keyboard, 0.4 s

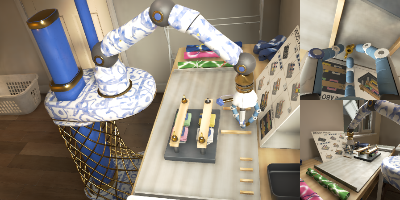R 221 798 880, 0 100 -1, 39 1 92, 30, tips 0 -23 147, 20 11 147, -20 12 146. Base. Camera 830, -11 58 81, 98 18 0

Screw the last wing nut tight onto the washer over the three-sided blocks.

> f6 x1 thumb 0 1 0 index -2 -1 0 middle 1 -1 0
